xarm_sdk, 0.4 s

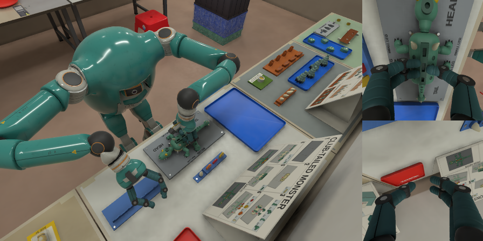R 611 -236 132, 74 19 -64, 3 95 31, 29, tips 0 -23 146, 12 23 146, -12 22 146. L 468 16 52, -2 0 -100, -100 1 2, 9, tips 0 15 129, 12 -11 130, -12 -11 130. Base. Camera 795 -324 777, -44 42 -79, 67 74 3
right.set_servo_cartesian([611.2, -235.5, 131.6, 154.1, 44.3, 159.7])
right.set_gripper_position(193)
right.move_thumb(0.0, -23.2, 145.5)
right.move_index(11.5, 22.8, 146.2)
right.move_middle(-11.5, 22.2, 146.4)
left.set_servo_cartesian([467.9, 15.9, 51.8, 179.1, -0.1, -90.4])
left.set_gripper_position(61)
left.move_thumb(0.0, 14.8, 128.9)
left.move_index(11.5, -11.4, 130.2)
left.move_middle(-11.5, -11.3, 129.8)
base.move(0.0, 0.0, 0.0)

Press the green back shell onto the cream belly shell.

right.set_servo_cartesian([611.3, -235.3, 131.6, 154.1, 44.3, 159.7])
right.move_thumb(0.0, -23.3, 145.5)
right.move_index(11.5, 22.9, 146.2)
right.move_middle(-11.5, 22.3, 146.3)
left.set_servo_cartesian([468.1, 15.6, 36.3, 179.1, -0.1, -90.4])
left.set_gripper_position(0)
left.move_thumb(0.0, 12.6, 127.3)
left.move_index(11.5, -8.6, 128.9)
left.move_middle(-11.5, -8.9, 128.8)
